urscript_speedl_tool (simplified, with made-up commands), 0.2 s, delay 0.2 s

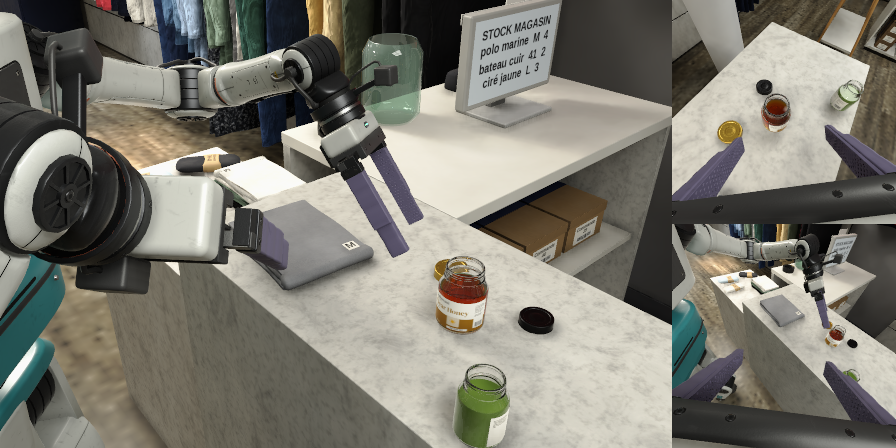R -117 287 454, 12 64 76, 99 -3 -13, 128. L 94 451 768, 50 81 -30, -26 -19 -95, 128. Camera 594, 0 50 87, 100 0 0

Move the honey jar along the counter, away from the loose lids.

right: speedl(in_tool([0.000, 0.000, 0.000, 0.00, 0.00, 0.00]), a=5)
right: rq_move(0)
left: speedl(in_tool([0.020, -0.004, 0.039, 0.20, 0.03, 0.19]), a=5)
left: rq_move(0)
